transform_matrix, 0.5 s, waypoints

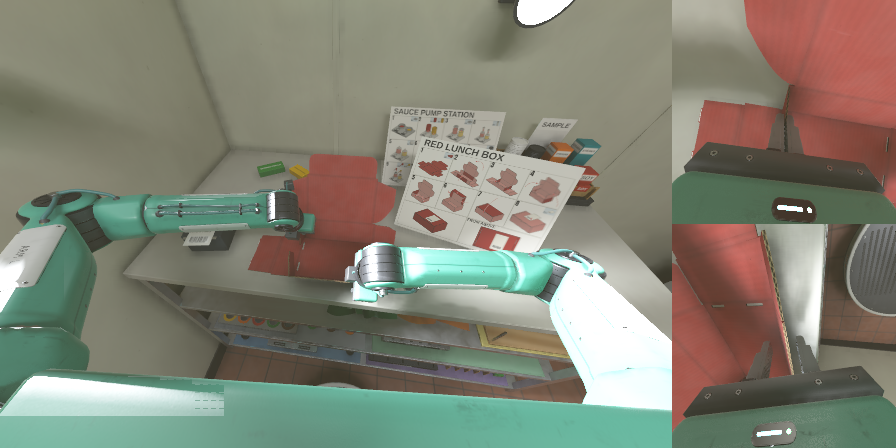R 430 -33 46, 34 16 -93, -94 4 -34, 36. L 586 138 66, 47 -2 -88, -5 -100 0, 2. Base. Head 3 47. Camera 134 5 598, 67 4 -74, 5 -100 0
right matrix: 0.022 -0.940 0.340 0.430 -0.986 0.036 0.165 -0.033 -0.167 -0.339 -0.926 0.046; gripper: 0.036
left matrix: 0.880 -0.053 0.471 0.586 -0.047 -0.999 -0.024 0.138 0.472 -0.001 -0.882 0.066; gripper: 0.002
base: 0.000 0.000 0.000
head: 0.054 0.826

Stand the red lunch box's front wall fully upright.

right matrix: 0.029 -0.941 0.338 0.430 -0.986 0.029 0.165 -0.034 -0.165 -0.338 -0.926 0.046; gripper: 0.000
left matrix: 0.887 -0.054 0.459 0.585 -0.048 -0.999 -0.023 0.138 0.460 -0.002 -0.888 0.061; gripper: 0.000
